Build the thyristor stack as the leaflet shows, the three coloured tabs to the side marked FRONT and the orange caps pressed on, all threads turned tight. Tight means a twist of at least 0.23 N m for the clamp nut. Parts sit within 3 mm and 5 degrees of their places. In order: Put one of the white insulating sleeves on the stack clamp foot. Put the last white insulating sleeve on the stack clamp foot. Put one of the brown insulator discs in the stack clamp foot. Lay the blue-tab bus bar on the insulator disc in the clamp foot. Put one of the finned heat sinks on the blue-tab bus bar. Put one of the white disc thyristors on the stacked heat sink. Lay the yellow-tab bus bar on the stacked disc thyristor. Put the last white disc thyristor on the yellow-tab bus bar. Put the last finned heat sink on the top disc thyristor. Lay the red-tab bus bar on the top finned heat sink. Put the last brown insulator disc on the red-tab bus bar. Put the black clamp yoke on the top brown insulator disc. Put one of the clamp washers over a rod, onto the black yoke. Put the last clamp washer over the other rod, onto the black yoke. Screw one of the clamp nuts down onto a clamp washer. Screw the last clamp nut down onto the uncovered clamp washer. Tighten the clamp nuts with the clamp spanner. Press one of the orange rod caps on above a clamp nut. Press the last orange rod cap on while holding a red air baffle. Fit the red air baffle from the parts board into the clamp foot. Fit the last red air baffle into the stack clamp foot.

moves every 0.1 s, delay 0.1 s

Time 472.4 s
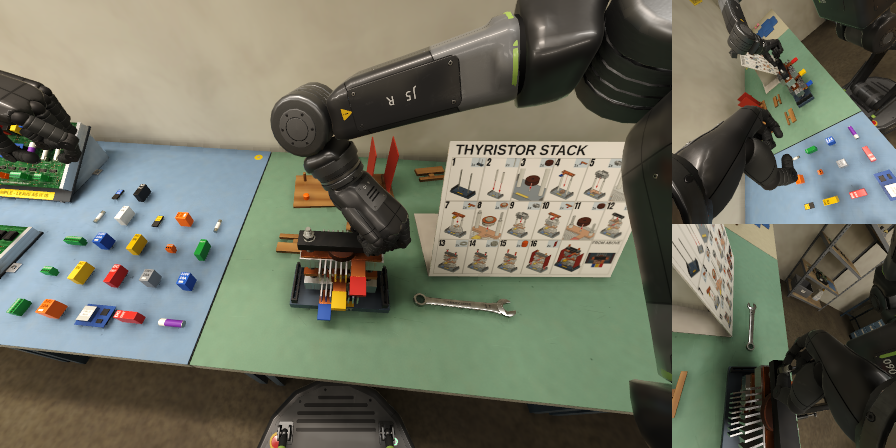C552 R519588308501600500578500437004t518533606i518559608m507545563r490543556l478542551e564512302 L403558322500600500400500500017t517475606i517431608m506456574r490460566l479461560e371532253 E500548

R500500500500562501500
R501500501500562500500
R501499501500562500500e538496489
R501499501501563500500
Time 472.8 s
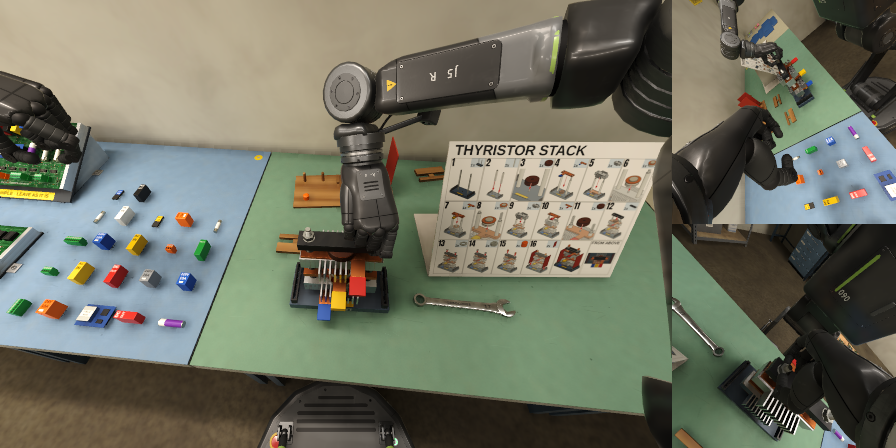C552 R518588309500600500508500400004t518533606i518559607m507545563r490543556l478542551e575515302 L403558322500600500400500500017t517475606i517431608m506456574r490460566l479461560e371532253 E500548

R501499501501562500500
R502500501501562501500
R502500501500561501500
R502500501501562501500e540485468
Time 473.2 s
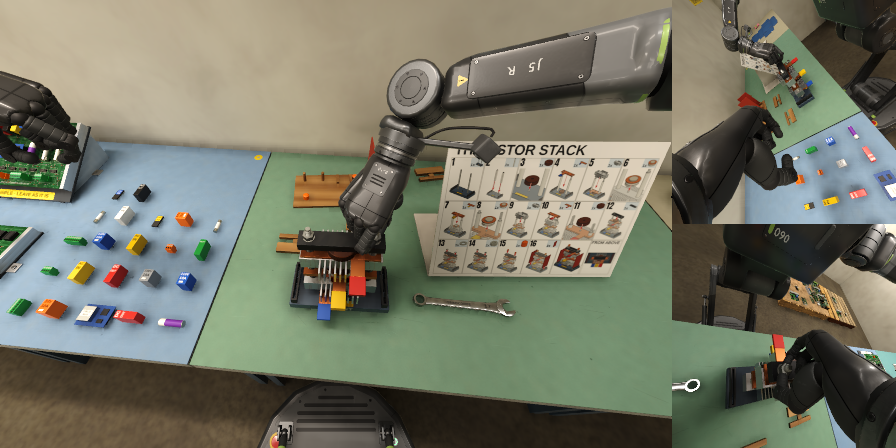C552 R518588309501600500433501426004t518533606i518559607m507545563r490543556l478542551e591512295 L403558322500600500400500500017t517475606i517431608m506456574r490460566l479461560e371532253 E500548

R503500500501562500500e533485468
R502500500501561500500
R502500499500557501500t501506497i501493497
R502499499500539501500t500502499i500497499
